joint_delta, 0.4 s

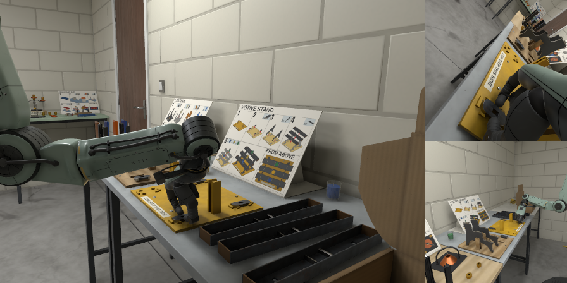R joints 15 8 94 40 -104 -108, 510 15 -1, 20 4 -98, -15 99 1, 13, tips 23 33 129, 24 76 131, 8 54 76, -14 51 68. Torso joints 750. Base. Camera 292 -689 329, 37 91 -18, 93 -38 1

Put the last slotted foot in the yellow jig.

R500501509502493506509t500495499i499508499m500499510r500498509 B500500500
